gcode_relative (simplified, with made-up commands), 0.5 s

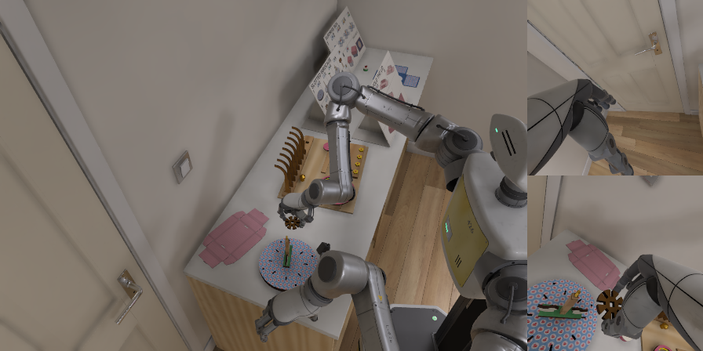R 579 -195 202, 0 0 -100, 88 -47 0, 32, tips 13 16 134, 17 79 135, 7 49 67, -11 46 60. L 569 250 414, 0 0 -100, -96 -29 0, 104, tips 9 10 133, 25 -112 135, 6 -113 135, -11 -113 131. Base. Camera 531 625 1310, 11 -68 -73, -99 -8 -7

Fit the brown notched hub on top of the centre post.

T1 G91 G1 X16.3 Y53.9 Z10.0 A-0.1 B-0.4 C0.2 S17.6
T1 M100 (thumb) 0.0 0.0 1.0
T2 G91 G1 X0.0 Y0.3 Z-0.1
